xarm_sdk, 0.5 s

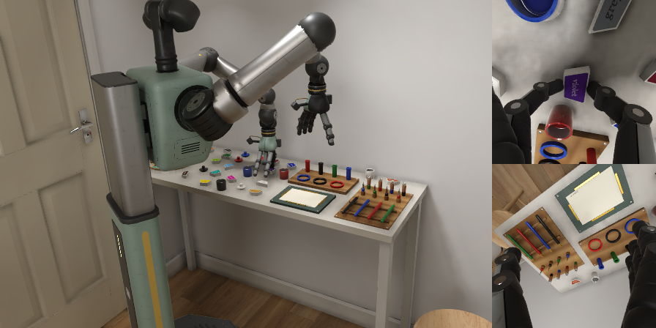R 519 -114 271, 0 0 -100, 0 100 0, 126, tips 0 -75 145, 23 74 147, 0 74 147, -23 74 147. L 526 230 29, -3 -3 -100, 80 59 -4, 25, tips 0 24 145, 23 -99 132, 0 -19 146, -23 -99 132. Base. Camera -399 -1347 797, 43 82 -38, 88 -48 -6
right.set_servo_cartesian([518.8, -113.7, 271.2, 179.8, 0.1, -180.0])
right.set_gripper_position(850)
right.move_thumb(0.0, -75.3, 145.1)
right.move_index(23.0, 73.6, 146.7)
right.move_middle(0.0, 73.6, 146.7)
right.move_ring(-23.0, 73.6, 146.7)
left.set_servo_cartesian([526.2, 229.7, 29.1, -177.7, 0.3, 126.5])
left.set_gripper_position(169)
left.move_thumb(0.0, 23.7, 144.7)
left.move_index(23.0, -99.1, 132.4)
left.move_middle(0.0, -19.1, 146.2)
left.move_ring(-23.0, -99.1, 132.4)
base.move(0.0, 0.0, 0.0)

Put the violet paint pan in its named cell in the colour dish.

right.set_servo_cartesian([518.3, -113.7, 271.4, 179.9, 0.1, -180.0])
left.set_servo_cartesian([477.9, 301.4, 78.7, -177.7, 0.3, 139.4])
left.set_gripper_position(68)
left.move_thumb(0.0, 17.9, 142.9)
left.move_index(23.0, -87.8, 140.0)
left.move_middle(0.0, -11.2, 143.8)
left.move_ring(-23.0, -87.8, 140.0)
base.move(-0.1, 0.0, 0.0)
